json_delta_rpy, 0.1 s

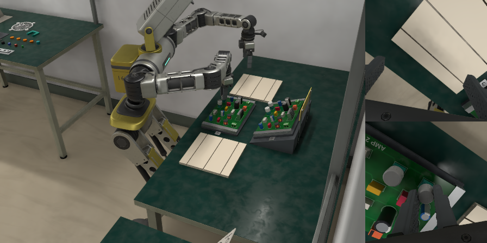R 336 162 842, 0 0 -100, -55 84 0, 21. L 416 405 916, 0 0 -100, 31 -95 0, 110. Base. Camera 628 -1536 1936, -23 78 -59, 97 25 -5

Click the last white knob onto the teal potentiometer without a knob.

{"right": {"position": {"x": 0.1, "y": 0.1, "z": 0.6}, "grip": 0.00}}
